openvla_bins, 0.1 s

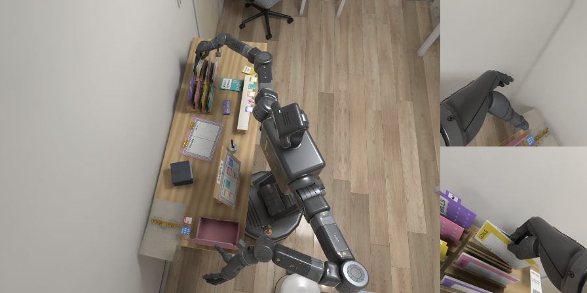R -118 -555 1910, -21 37 91, -97 -21 -14, 0, tips 16 41 124, 21 53 126, 4 52 124, -12 51 121, -27 49 109. L -32 440 1163, -73 -2 69, 35 -87 34, 96, tips 15 12 123, 21 -106 124, 4 -106 125, -13 -107 122, -28 -104 102. Base. Camera 1705, -6 -40 -91

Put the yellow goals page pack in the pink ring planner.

127 128 117 127 130 129 0 128 128 128 128 128 128 128 128 128 128 128 128 128 128 128 128 128 128 128 128 128 255 128 128 128 128 128 128 128 128 128 128 128 128 128 128 128 128 128 128
